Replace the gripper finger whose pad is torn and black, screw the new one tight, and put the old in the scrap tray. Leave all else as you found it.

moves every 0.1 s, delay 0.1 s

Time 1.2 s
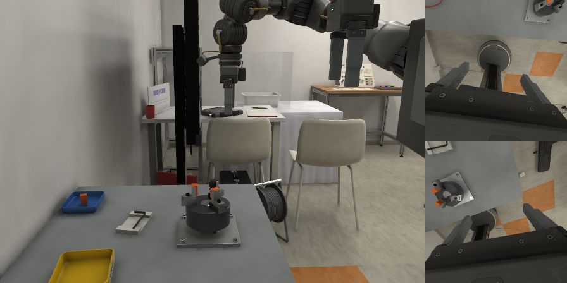C514 R510542514500600500511500599110e564466540 L553512406500600500510500600110e536442345

hold
B500500497
B500500490
B500500479
R501500501 B500500468
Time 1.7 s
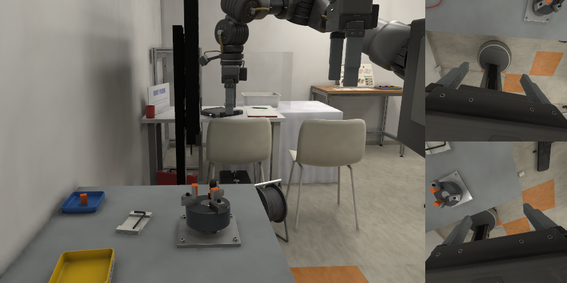C514 R512542516500600500512500599110e566466541 L553512407500600500512500599110e535442346

B500500458
R502500502 L501500502 B500500449
B500500441
B500500434
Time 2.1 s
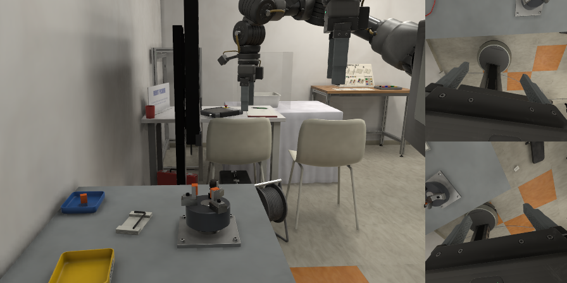C514 R527542531500600500525500597110e582466548 L553512417500600500525500597110e529442358

B500500428
R501500500 B500500422
R501500501 B500500420
B500500418
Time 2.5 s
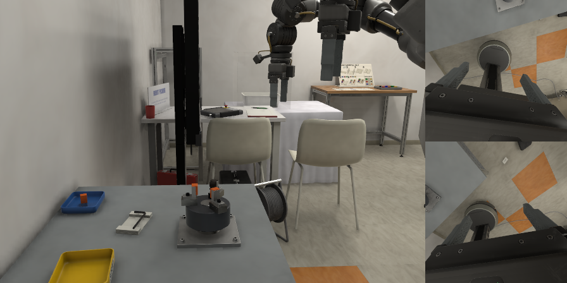C514 R556542551500600500545500589110e612466555 L557512434500600500545500589110e521442381

B500500418
B500500418
B500500421
B500500423
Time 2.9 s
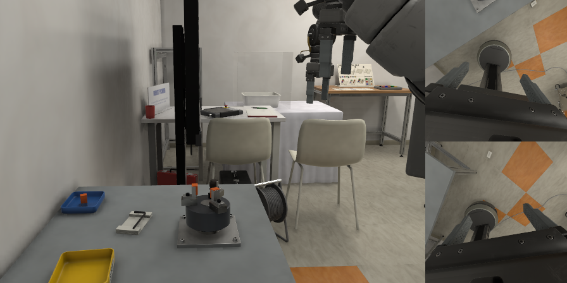C514 R593542565500600500565500576110e648467556 L565512451500600500565500576110e517442408

B500500430
B500500436
B500500443
R499499499 B500500452
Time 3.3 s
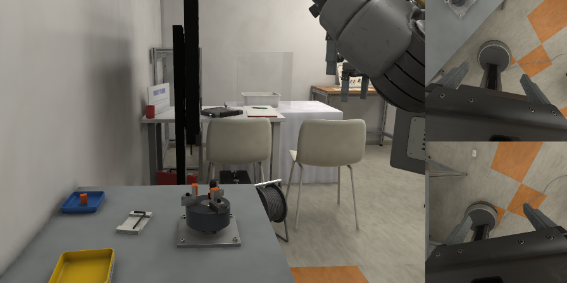C514 R625542570500600500579500561110e678467549 L576512464500600500579500562110e520442432

B500500462
B500500472
R498500499 B500500482
R497500500 L498500499 B501500493
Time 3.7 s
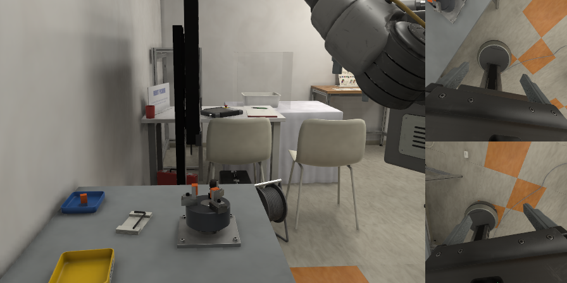C514 R642542570500600500585500552110e695466543 L582512469500600500585500553110e523442445

B508500499
B521500501
B536500500
B548500500
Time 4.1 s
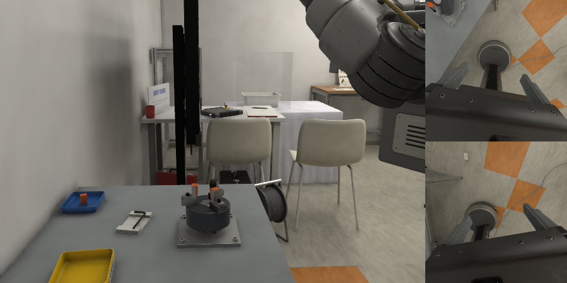C514 R640541573500600501585500552110e694466545 L580511473500600501585500553110e522442450

B557500500
B560500500
B559500499
L501499498 B553500499
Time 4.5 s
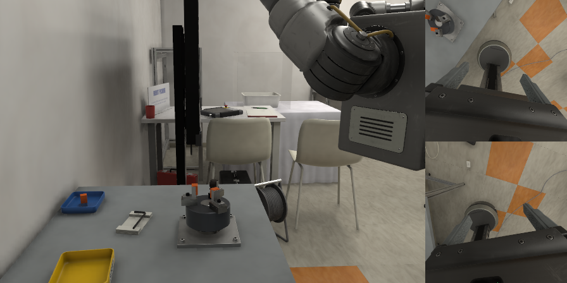C514 R627543595500600500586500552110e683467564 L566512495500600500585500552110e510442469

B543500500
B530500500
R502498497 B515500500
B504500503
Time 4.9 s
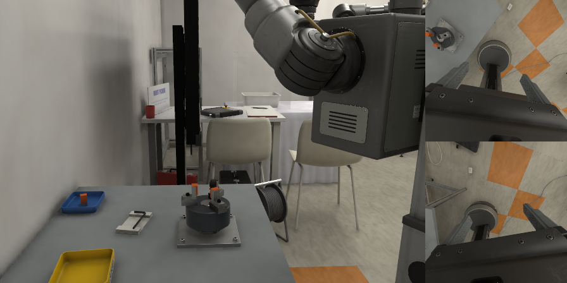C514 R619543609500600499586500552110e673466580 L558512510500600500585500552110e501442485

B501500510
B502500519
B504500528
R496502503 L496501503 B506500536
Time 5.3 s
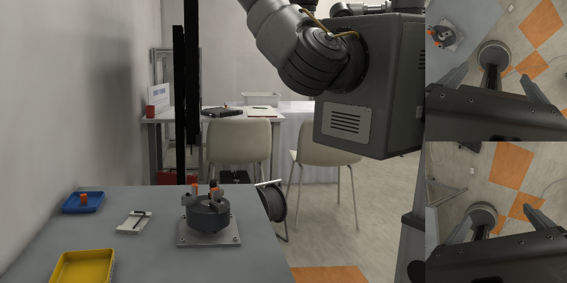C514 R613542609500600500584500555110e669466583 L557511507500600500583500555110e499442483

L497501501 B507500544
R498499499 B508500552
B509500558
B511501564
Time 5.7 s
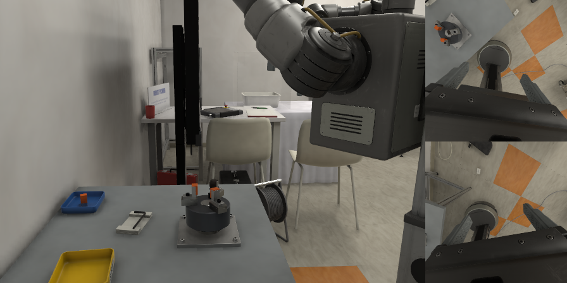C514 R589542611500600500576500566110e650466592 L546512502500600500575500566110e494442472

B512501570
B512501575
R499500499 L499500499 B513501578
R500499498 B513501581
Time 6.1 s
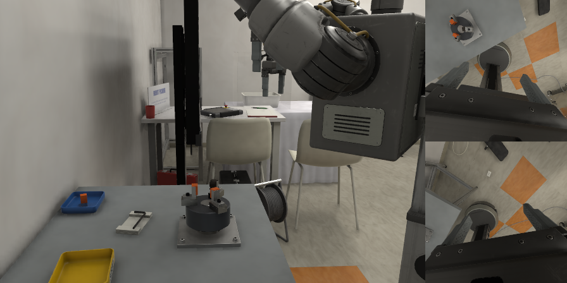C514 R552542608500600500560500580110e617466601 L533512492500600500560500580110e488442452

B514501584
B514501585
B514501586
B514501586
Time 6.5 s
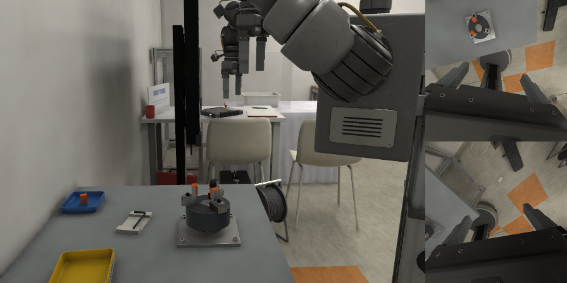C514 R511542593500600500539500592110e576466603 L521512477500600500538500592110e487442428

B513501583
B513501582
B513501578
B513501575
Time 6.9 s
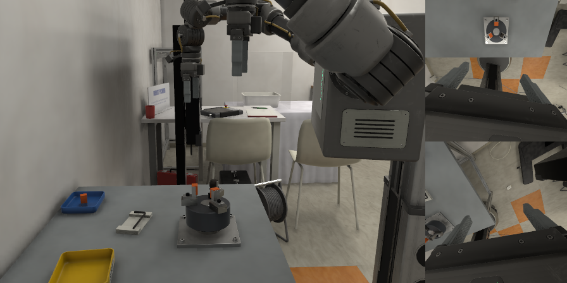C514 R475542570500600500516500599110e536466595 L513512459500600500515500599110e492442403

B511501569
B510501564
B509501556
B508501549
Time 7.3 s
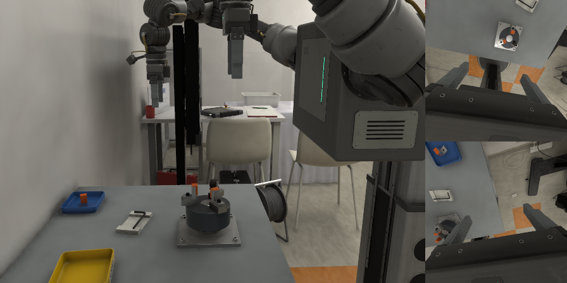C514 R451542545500600500496500600110e504466580 L509512444500600500495500600110e500442384

B507501543
R501500501 L500500501 B506501535
B505500527
B503500517
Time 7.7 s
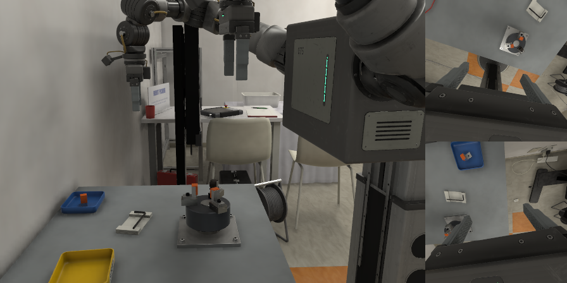C514 R439542528500600500484500599110e485466568 L509512434500600500483500599110e508442373

R501499502 B501500509
L501499502
R501500502
hold
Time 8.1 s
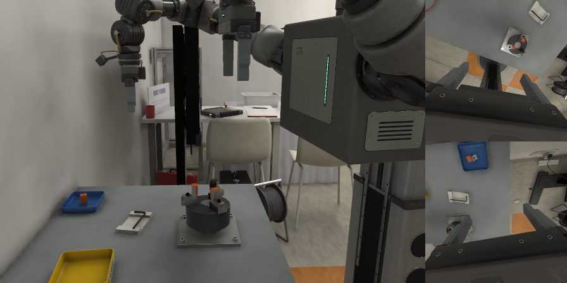C514 R437542525500600500482500598110e481466565 L509512433500600500481500598110e510442370

hold
hold
hold
hold
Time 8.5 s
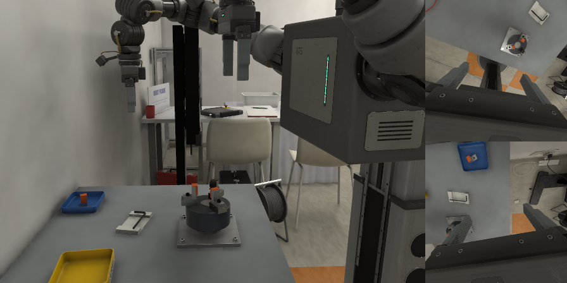C514 R437542525500600500482500598110e481467565 L509512433500600500481500598110e510442370

hold
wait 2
B500500499
B498500491
B496500481
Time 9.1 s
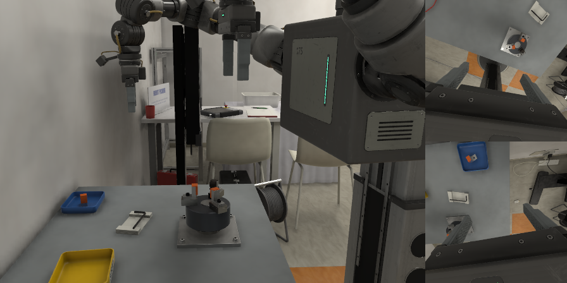C514 R437542525500600500482500598110e481467565 L509512433500600500481500598110e510442370

B496500478
B498500487
hold
hold
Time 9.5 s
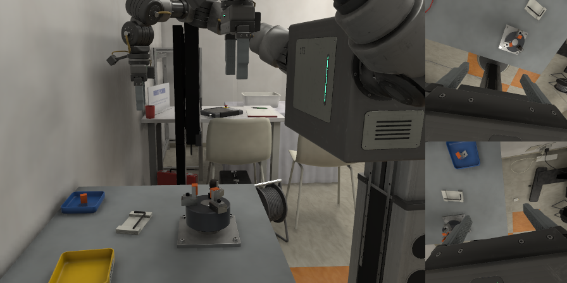C514 R442542533500600500487500599110e488467571 L510511438500600500486500599110e507442374

hold
hold
hold
hold
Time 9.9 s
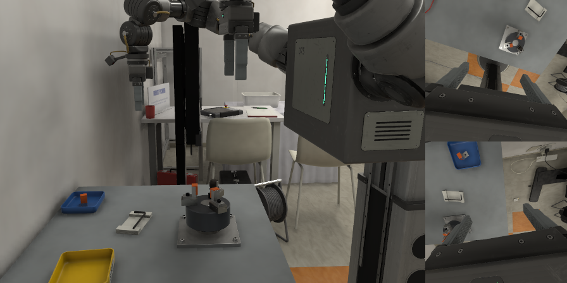C514 R441542532500600500486500599110e488467570 L509512436500600500486500599110e507442374

hold
hold
R501509487500493500460e497497493
R503520475500486500460
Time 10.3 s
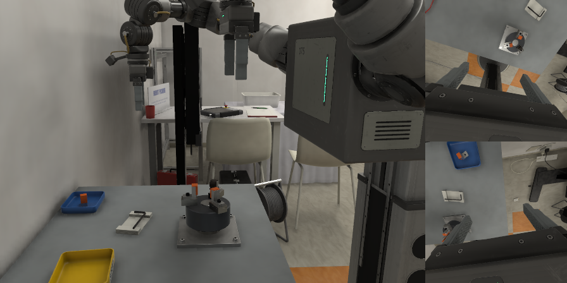C514 R441542532500600500486500599110e488467570 L509512437500600500486500599110e507442374

R505532461500478500460
R505539453500474500460
R505543448500472500460
R506544447500471500460
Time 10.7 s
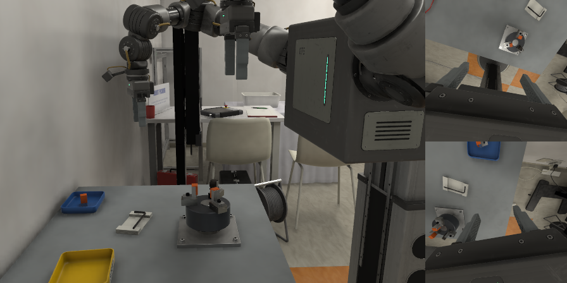C514 R443555517500600500458500591070e482469563 L509512437500600500486500599110e507442374

R506544447500471500460
R507543447499470500473e477522457
R506543448499470500500e480520455
R506543448499470500500
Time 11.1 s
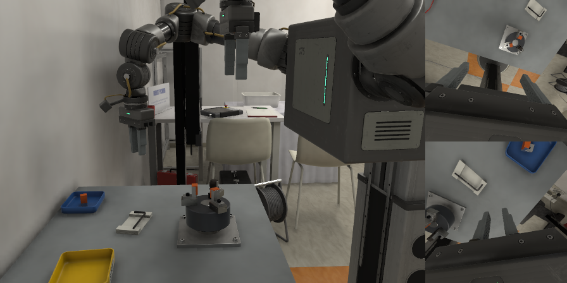C514 R446572496501600500426500568026e472478548 L509512437500600500486500599110e507442374

R506544447500471501500
R506543448500472501500
R505540451499473501500
R504537457499476500500
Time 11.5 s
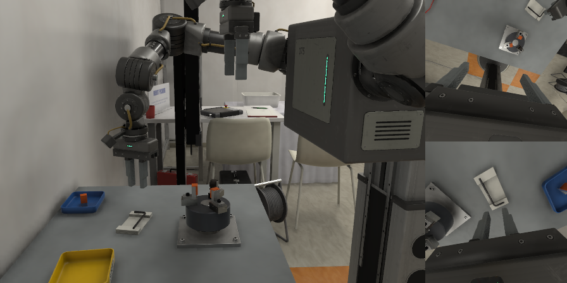C514 R448589476500600501406500534026e466488528 L509512437500600500486500599110e507442374

R503532472500484500500
R502527488e499517482
R500516499
hold
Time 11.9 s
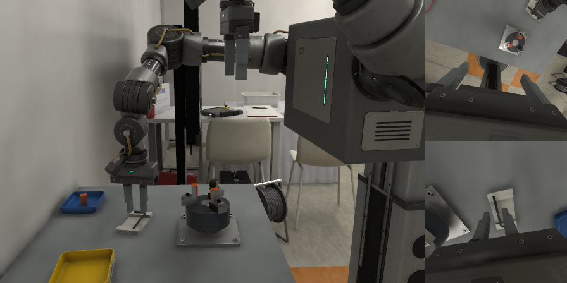C514 R449601467501600501401500516026e465497515 L509512437500600500486500599110e507442374

hold
hold
hold
R500508499
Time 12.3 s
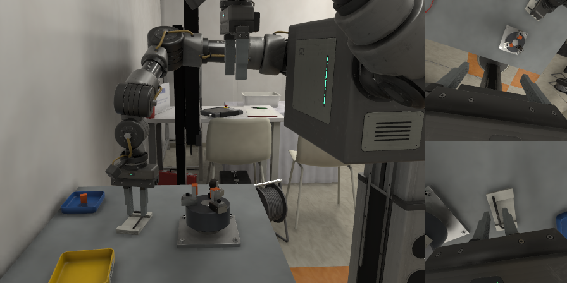C514 R449602467500600500401500516026e465498515 L509512437500600500486500599110e507442374

R500515499
R501518500
R500515500
R500511500
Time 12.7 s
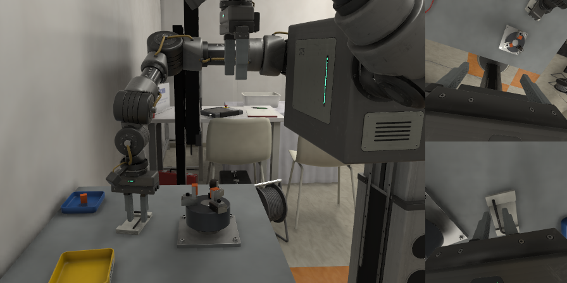C514 R449607467500600501401500516026e465501514 L509512437500600500486500599110e507442374

R500508500
hold
hold
hold
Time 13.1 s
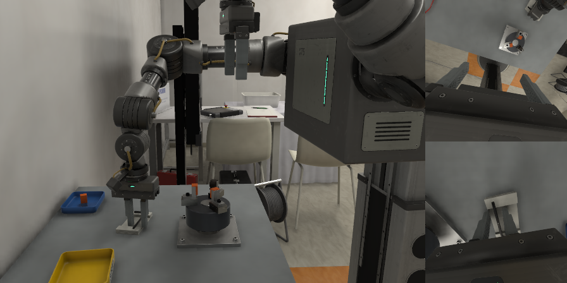C514 R449610467500600500401500516026e465504514 L509512437500600500486500599110e507442374

R500500500500500500474
hold
hold
hold
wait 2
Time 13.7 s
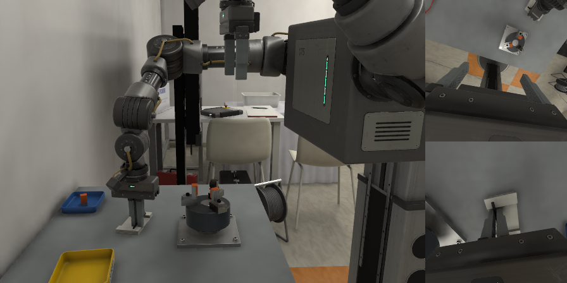C514 R449610467500600500401500516004e465504514 L509512437500600500486500599110e507442374

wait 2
R501490500 L492507505507500501460e496507486
R501480500499497500500 L482515510515501502460e494515471
R505474499495483500500 L472523514524501502460e492527455
R512474497491466500500 L466528517530502503460e487544448
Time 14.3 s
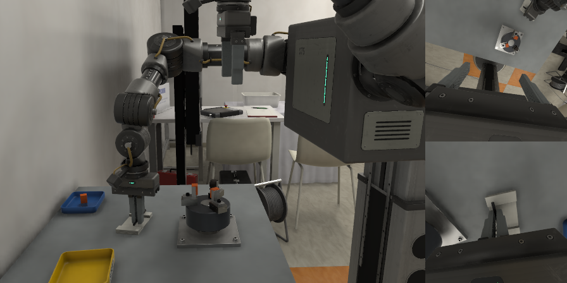C514 R449606467500600500401500515004e465501515 L506514439499600508486492599099e506445370

R517472496488454502500 L463529519533502504460e483561445
R518470496487449504500 L463528520533501504460e483572449
R519470497486447507500 L468524517529501504470
R520469497486447509500e507476532 L474519513524500503500
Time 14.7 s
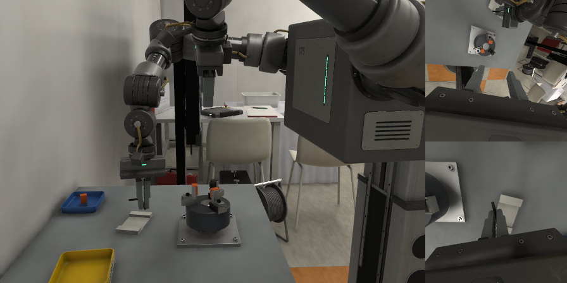C514 R455596465501599486407496463004e465491525 L493525446496588547490453588041e500465351

R520469497486448511500e509476532 L485510507514500502500
R520468497485448513500e510479532
R519468497485449515500e511482533
R519468498484450518500e512484533
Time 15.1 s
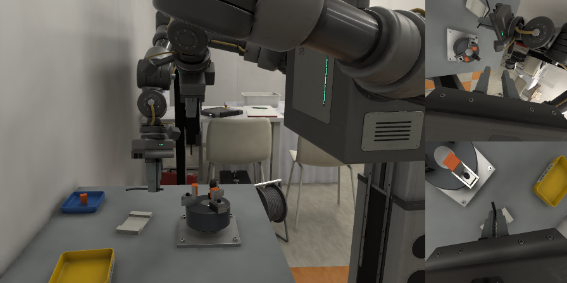C514 R462584464503595469455474415004e468482537 L486530449494576564492435576026e499481343

R519469497484451520500e512488533
R519468497484452523500
R519468496484453525500 L500501500
R519468497484454527500
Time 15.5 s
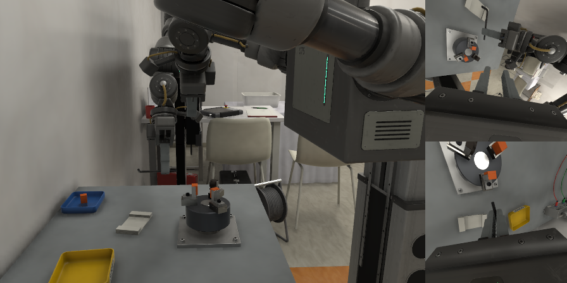C514 R469571463505588452524452415004e473477549 L486530449494576564492435576026e499481343

R520468497484455529500e514497530
R519468497484457531500e515497529
R519467497483459533500e516498528
R519468497483461533500
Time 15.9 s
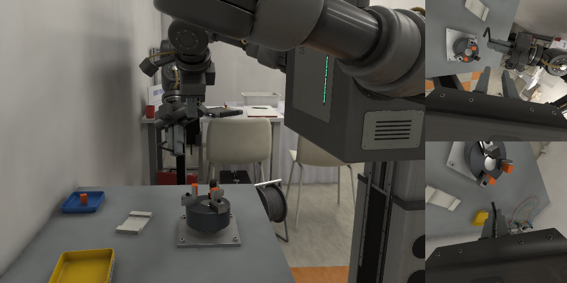C514 R477559462506578437581460458004e479475561 L486530449494576564492435576026e499481343

R516472498485467530500
R513479498488474525500
R507487499493485515500
R503495499
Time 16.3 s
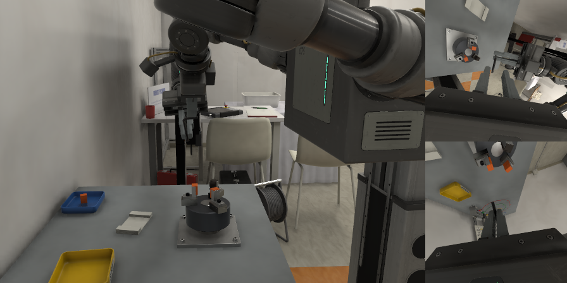C514 R483548461508566426600494505004e484476570 L486530449494576564492435576026e499481343

hold
hold
hold
L499508509
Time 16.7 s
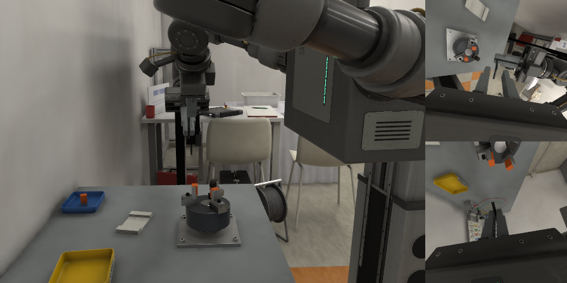C514 R484546461508565425599500511004e484477571 L486530449494576564492435576026e499481343

L499517516501500500500
L498524521
L498523519
L499517515
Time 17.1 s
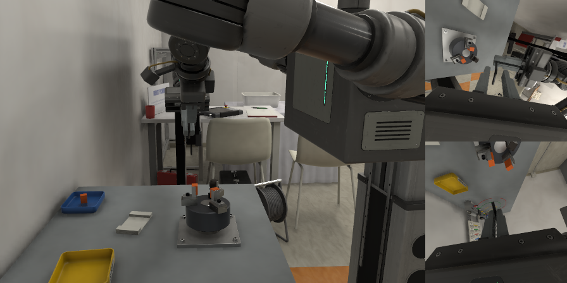C514 R484547461508565425599500510004e484477571 L485535454494576565492435575026e495485347

L500511510
hold
L500502501
hold
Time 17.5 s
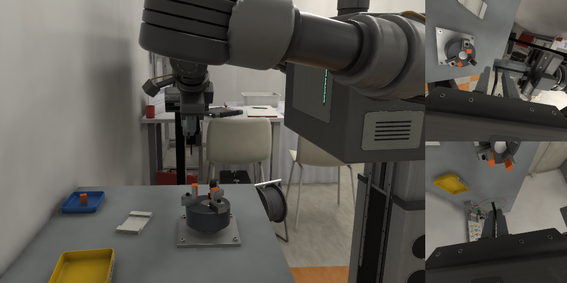C514 R484547461508565425599500510004e484477571 L485540458494576565492435575026e492488352

L500500500500500500474
hold
hold
hold
hold
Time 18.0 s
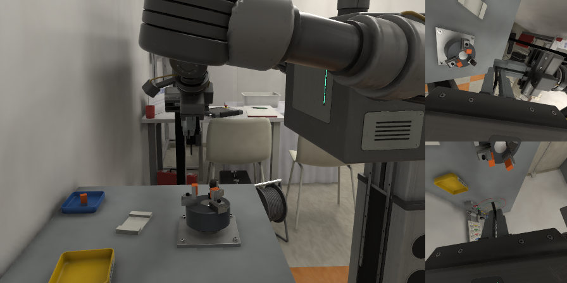C514 R484547461508565425599499510004e484477571 L485541458494576565492435575005e492488352

hold
hold
hold
R500500500500500501522
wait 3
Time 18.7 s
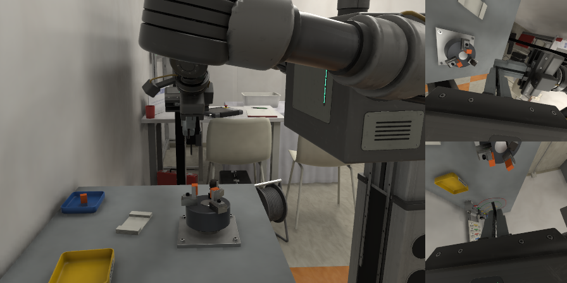C514 R484547461508565424599500510011e484477572 L485541458493576565492435575004e492488352

R501500500
hold
R500496505
R499488513
R498480523
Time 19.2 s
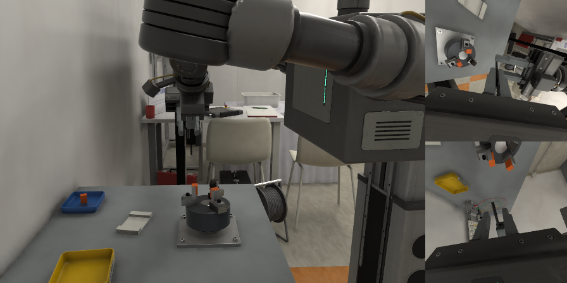C514 R484546461508565425599500510026e485477572 L485541458494576565492435575004e492488352

R498474530e529489530
R497480532502506493500e529489527
R496494528507517482500e520490516
R494507525512528471500e511493507
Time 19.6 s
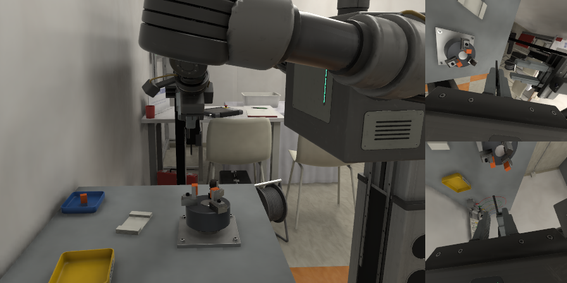C514 R483538472507565425600498508026e494473582 L485540458494576565492435575004e492488351

R493513525515534467500e505500504
R493515527516538466500e503501504 L504505503495500499500
R494515529516540467500e503498502 L512514511485501499500
R494514530516542468500e503492500 L522525520474502499500
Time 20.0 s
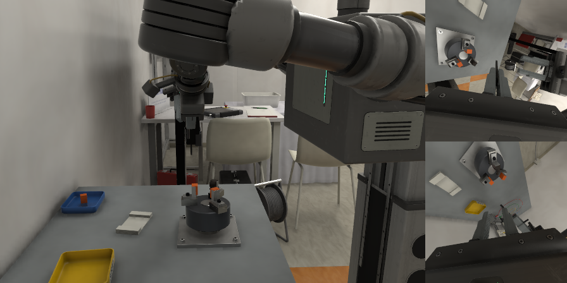C514 R480542482507575434585462465026e498473585 L485541458494577564491436576004e492488353

R494514531515544470500e503495500 L529534526464503499500
R494514530515545472500e501500502 L533537527460503498500
R494514530515546474500 L533535526460503498500e514466631
R494513529515547476500 L526530519469502499500e521477604
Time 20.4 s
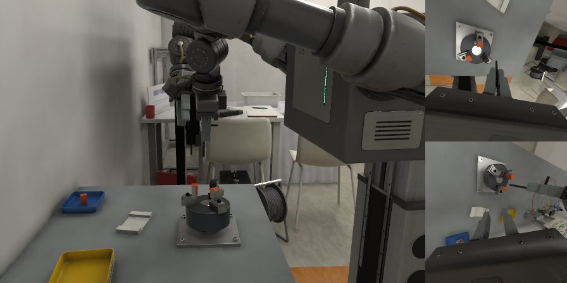C514 R478547493505585447531448420026e499471586 L495553467498596528494472596004e487474389

R494513528515547478500 L513525509484502500500e515493559
R494513526515548480500e497500497 L504520501e503507520
R493513525515549482500e495506498 L500515497e497511504
R492513526514550484500e495505498 L500510498
